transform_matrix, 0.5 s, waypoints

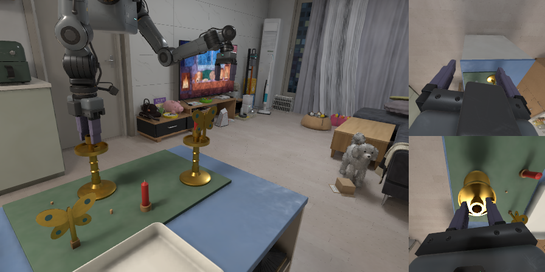R 77 -544 198, 0 0 -100, 86 -52 0, 40. L 536 -19 332, -2 -17 -98, 61 -78 12, 94. Base. Camera 379 -1208 456, 6 94 -34, 100 -4 5
right matrix: 0.515 0.857 0.000 0.077 0.857 -0.515 -0.003 -0.544 -0.002 0.002 -1.000 0.198; gripper: 0.040
left matrix: 0.791 0.611 -0.024 0.536 0.599 -0.782 -0.172 -0.019 -0.124 0.122 -0.985 0.332; gripper: 0.094
base: 0.000 0.000 0.000

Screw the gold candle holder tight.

right matrix: 0.854 0.521 -0.001 0.077 0.521 -0.854 -0.002 -0.544 -0.002 0.002 -1.000 0.198; gripper: 0.020
